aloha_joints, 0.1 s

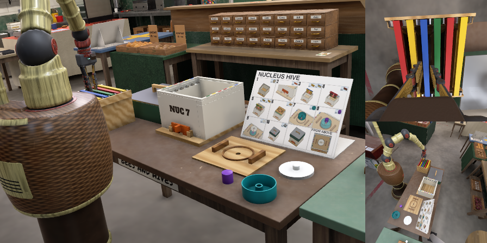R joints -34 33 29 76 0 41 -40, 571 366 215, 1 0 -100, 96 -26 1, 23. Torso joints 310. Base. Camera -771 -1105 676, 77 54 -35, 53 -84 -12
[-0.596, 0.569, 0.513, 1.332, -0.006, 0.715, -0.705, 0.18, 0.310, 0.000, 0.000, 0.000]

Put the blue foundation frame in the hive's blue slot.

[-0.600, 0.582, 0.507, 1.318, -0.001, 0.729, -0.710, 0.18, 0.310, 0.000, 0.000, 0.000]
